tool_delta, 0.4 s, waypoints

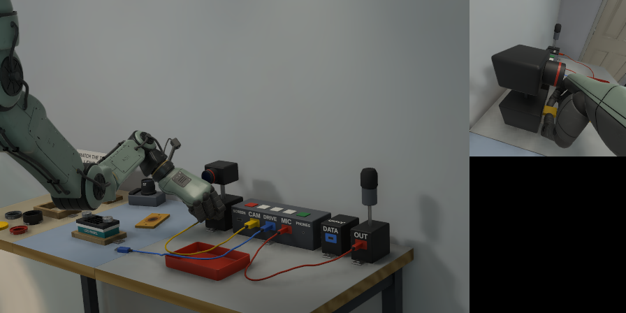R -96 615 1925, 33 90 28, 70 -3 -71, 4, tips 18 39 127, 24 72 132, 8 54 75, -14 52 67. Base. Camera 649, -1 23 97, 100 6 0

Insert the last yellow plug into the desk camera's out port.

R501499499500500500496t506516493i504481490m500501499r500500499 B500500500
